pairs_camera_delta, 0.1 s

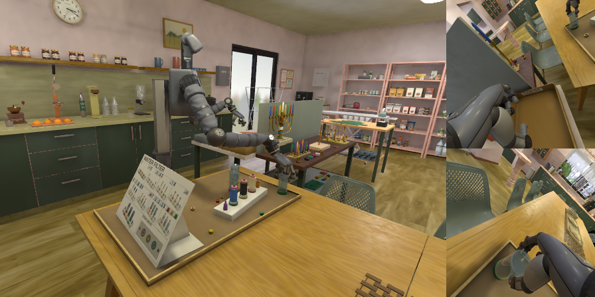R 335 154 1312, -3 96 26, 84 17 -51, 51, tips 15 13 124, 24 78 125, 6 79 125, -10 40 66, -21 39 60. L 125 -175 1931, -3 96 26, -92 -13 36, 28, tips 16 -17 107, 16 -77 108, 6 -44 74, -10 -41 66, -21 -39 59. Base. Camera 1361, 3 -96 -27

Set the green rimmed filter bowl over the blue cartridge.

R: position x=+0 y=+0 z=+0 grip=-7 thumb thumb_x=+0 thumb_y=+1 thumb_z=+0 index index_x=+0 index_y=-5 index_z=+0 middle middle_x=+0 middle_y=-5 middle_z=+0 ring ring_x=+0 ring_y=+0 ring_z=+0 little little_x=+0 little_y=+0 little_z=+0 | L: grip=-1 thumb thumb_x=+0 thumb_y=+0 thumb_z=+0 index index_x=+0 index_y=+1 index_z=+0 middle middle_x=+0 middle_y=+0 middle_z=+0 ring ring_x=+0 ring_y=+0 ring_z=-1 little little_x=+0 little_y=+0 little_z=+0
